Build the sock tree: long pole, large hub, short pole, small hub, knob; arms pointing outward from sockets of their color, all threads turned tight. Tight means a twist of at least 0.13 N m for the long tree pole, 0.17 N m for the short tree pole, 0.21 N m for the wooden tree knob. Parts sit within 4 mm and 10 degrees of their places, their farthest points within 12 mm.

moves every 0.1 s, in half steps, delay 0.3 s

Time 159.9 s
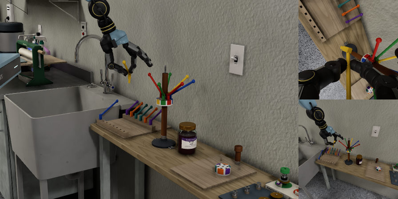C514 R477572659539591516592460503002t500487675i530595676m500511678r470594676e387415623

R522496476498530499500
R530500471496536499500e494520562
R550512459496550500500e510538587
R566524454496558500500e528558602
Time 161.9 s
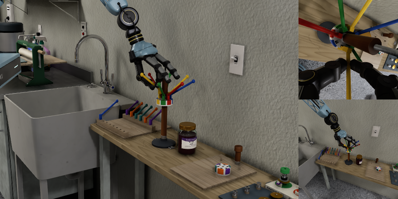C514 R504583643538591482570459442002t500487675i530595676m500511678r470594676e397438662

R500510500
hold
hold
hold
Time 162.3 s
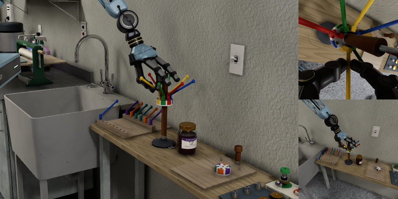C514 R504586643539590482569458441001t500487675i530595676m500511677r470594676e399439663

R502514501497500503500t500522489m500465480
R503522503494502504500t500524487m500461476
R503522503t500525487m500460475
R501516503499500502500
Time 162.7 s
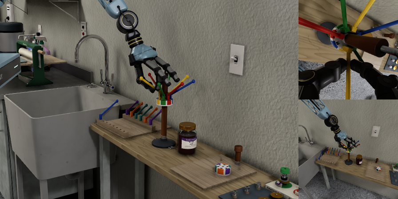C514 R504586643539590482569458441001t500487675i530595676m500511677r470594676e399439663

hold
hold
hold
hold
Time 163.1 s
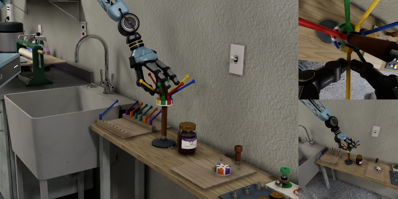C514 R504589643537590480570458442001t500487674i530595676m500511677r470594676e400442666

R502504501t500519491m500468483
R500502500503500499500t500506497m500488495
Rt500499500m500499500
R500500500503498499500m500501500
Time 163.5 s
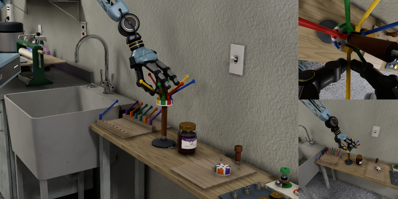C514 R504589643537590480570458442001t500487674i530595676m500511677r470594676e400442666

hold
R498496499503498499500t500499500
R493484502t500498500m500501500
R486466508m500501499
